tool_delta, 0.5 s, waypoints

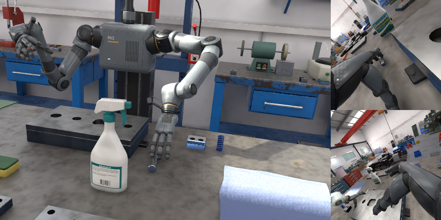R -486 202 1221, 88 39 -26, -23 -13 -96, 96, tips 17 -13 122, 29 106 124, 6 107 125, -18 107 121. L 15 497 1002, -1 100 -3, 16 3 99, 96, tips 17 36 107, 32 -128 108, 6 -129 109, -20 -129 105. Camera 507, 2 32 95, 100 -7 0

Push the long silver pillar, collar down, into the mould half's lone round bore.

R500500500 L498503466497500500500t500501499i500500501m500499500r500500500
